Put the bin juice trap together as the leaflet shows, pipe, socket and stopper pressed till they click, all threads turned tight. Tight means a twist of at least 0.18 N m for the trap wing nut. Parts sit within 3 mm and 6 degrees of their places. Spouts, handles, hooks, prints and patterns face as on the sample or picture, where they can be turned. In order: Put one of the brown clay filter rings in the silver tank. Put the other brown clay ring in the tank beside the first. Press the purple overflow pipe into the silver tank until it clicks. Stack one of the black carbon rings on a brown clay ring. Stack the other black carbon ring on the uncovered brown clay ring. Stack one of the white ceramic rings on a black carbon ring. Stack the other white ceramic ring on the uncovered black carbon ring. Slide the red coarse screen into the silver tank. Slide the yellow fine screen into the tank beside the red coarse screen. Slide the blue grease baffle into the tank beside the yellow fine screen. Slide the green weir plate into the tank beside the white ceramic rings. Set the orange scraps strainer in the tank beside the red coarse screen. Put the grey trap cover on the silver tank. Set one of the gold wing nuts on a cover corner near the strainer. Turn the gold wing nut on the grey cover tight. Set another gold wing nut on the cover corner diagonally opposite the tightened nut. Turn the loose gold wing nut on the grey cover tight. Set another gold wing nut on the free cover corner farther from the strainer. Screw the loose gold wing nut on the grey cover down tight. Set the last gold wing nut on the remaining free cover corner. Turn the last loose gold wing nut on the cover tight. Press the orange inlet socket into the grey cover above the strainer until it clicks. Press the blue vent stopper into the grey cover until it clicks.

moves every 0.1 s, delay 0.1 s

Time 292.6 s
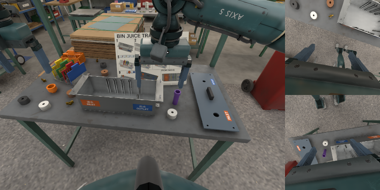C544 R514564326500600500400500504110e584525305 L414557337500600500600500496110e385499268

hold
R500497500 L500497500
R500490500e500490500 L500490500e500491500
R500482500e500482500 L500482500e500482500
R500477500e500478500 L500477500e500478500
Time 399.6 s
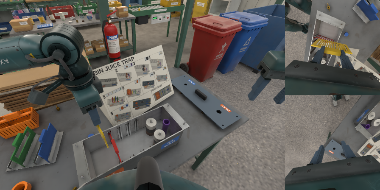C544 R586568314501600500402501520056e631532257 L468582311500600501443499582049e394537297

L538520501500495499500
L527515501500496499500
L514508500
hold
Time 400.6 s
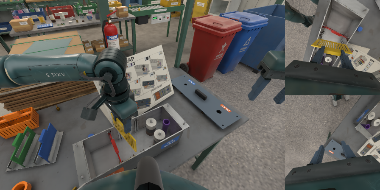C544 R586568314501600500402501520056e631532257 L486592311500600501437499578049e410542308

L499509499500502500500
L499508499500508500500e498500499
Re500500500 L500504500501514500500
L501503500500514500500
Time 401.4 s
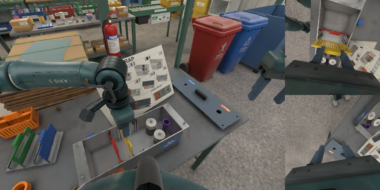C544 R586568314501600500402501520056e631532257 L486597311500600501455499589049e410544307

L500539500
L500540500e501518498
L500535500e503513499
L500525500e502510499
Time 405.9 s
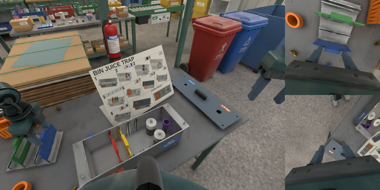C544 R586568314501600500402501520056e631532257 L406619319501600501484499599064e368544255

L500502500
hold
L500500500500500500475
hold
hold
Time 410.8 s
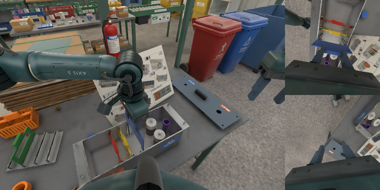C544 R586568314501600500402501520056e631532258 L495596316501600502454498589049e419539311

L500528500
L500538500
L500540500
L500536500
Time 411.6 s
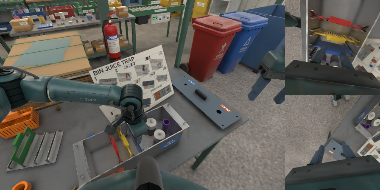C544 R586568314501600500402501520056e631532257 L495620316501600502455498589049e420552311

hold
L500500500500500500511
hold
hold
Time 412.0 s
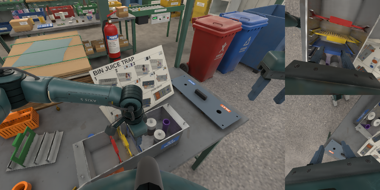C544 R586568314501600500402501520056e631532257 L495620316501600502455498589059e420552311

hold
L500497500
L500484500
L500470501500500500504
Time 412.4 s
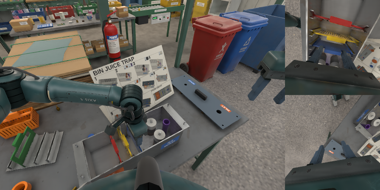C544 R586568314501600500402501520056e631532257 L495619316501600502455499589060e420552310

L496459502
L489455504500501500500e489473498
L472470510500503500500
L457488517499504500500
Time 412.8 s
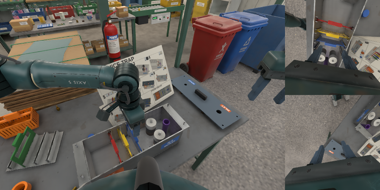C544 R586568314501600500402501520056e631532258 L492601317501600503456498590064e416543310

L449498520499504500500
L449500520500503500500
L448500517500504501500
L447500513500504501500
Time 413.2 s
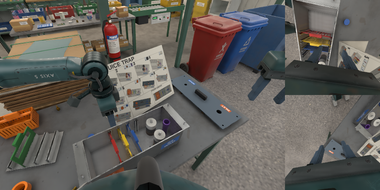C544 R586568314501600500402501520056e631532257 L473600325501600502460499592064e400541302

L446500505500504500500
L446501497500504500500
L448500488500504501500e467496460
L449500481500504501500e470495457
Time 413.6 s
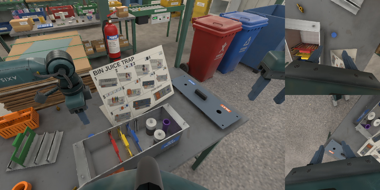C544 R586568314501600500402501520056e631532257 L447600328501600502466499594064e384541287

L449500478500504501500
L450501479500504500500
L449502481499504500500
L448502484499504501500
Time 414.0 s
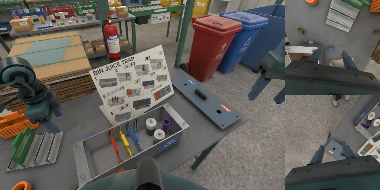C544 R586568314501600500402501520056e631532258 L424600319501600502473498596064e371540266

L447503488500504501500
L447504492500504500500
L446505495500504500500
L447505498500503501500
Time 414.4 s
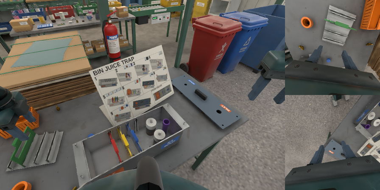C544 R586568314501600500402501520056e631532258 L401602315501600502478498598064e366540248

L456505499500503501500
L468504499
L484501500500501500500
L495500500
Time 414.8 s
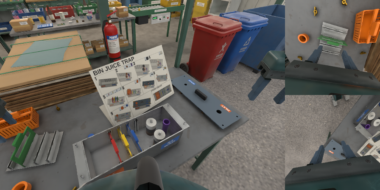C544 R586568314501600500402501520056e631532258 L383604315500600502482498598064e366540240

hold
hold
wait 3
L501511500500501500500
L501522500
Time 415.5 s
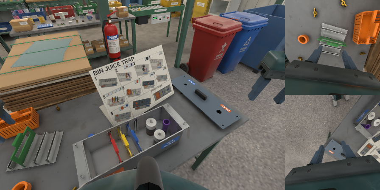C544 R586568314501600500402501520056e631532258 L383604315500600502482498598064e366540240

L500530500499501500500
L500532501
L500526500
L500517500
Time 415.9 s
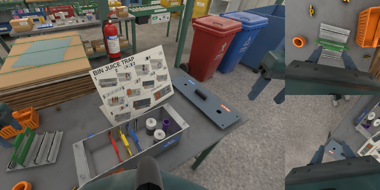C544 R586568314501600500402501520056e631532257 L384616315500600501484499599064e366540243

L500508499
hold
hold
L500499501500500500475
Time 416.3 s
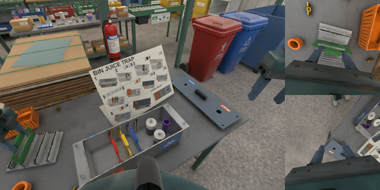C544 R586568314501600500402501520056e631532258 L383620315500600501484499599064e366541244

hold
L500500500
hold
hold
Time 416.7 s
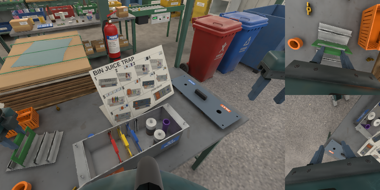C544 R586568314501600500402501520056e631532257 L383620315500600501483499599049e366541244

hold
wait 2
L500485500
L502468500
L509456501501499500500
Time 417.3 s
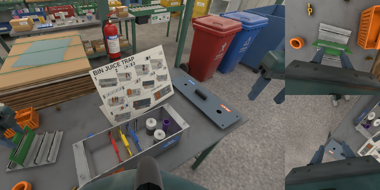C544 R586568314501600500402501520056e631532257 L384616315500600501483499599049e366541243

L516451502500498500500
L522451502500497500500
L527453502500496500500
L534459502499495500500
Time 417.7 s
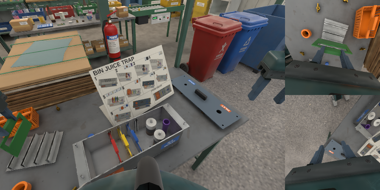C544 R586568314501600500402501520056e631532257 L391595315500600502480498598049e366539242

L542465503499495500500
L548478504500495500500
Re499500500 L552488504500494500500e506493533
L555495504500493500500
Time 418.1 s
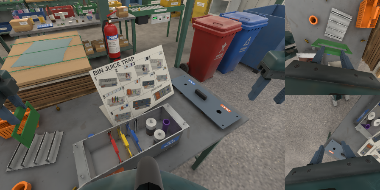C544 R586568314501600500402501520056e631532258 L410582316500600501472499596049e367539251

L554498504500493500500
L555501504500493499500
L555501504500493499500e520494544
L556501504500493500500e525492546
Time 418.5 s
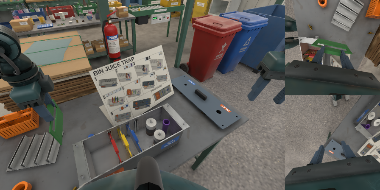C544 R586568314501600500402501520056e631532258 L431581317499600501464499593049e372536269

L555500504501493500500e528492544
L555499503501493499500
L556499503500494499500
L556501504500494500500
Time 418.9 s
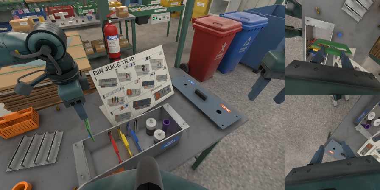C544 R586568314501600500402501520056e631532258 L458581318499600502453498588049e385533288

L555501504500493500500
L554504504500493499500
L553508503500494499500e548499527
L552515503500494500500e548501523
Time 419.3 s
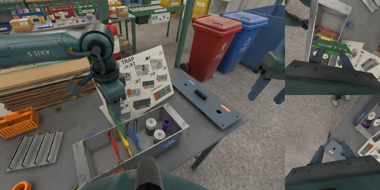C544 R586568314501600500402501520056e631532258 L482583319499600501445499583049e405532305

L549519503501494500500
L539519503501495499500
L527516502500497499500
L513510501500498499500
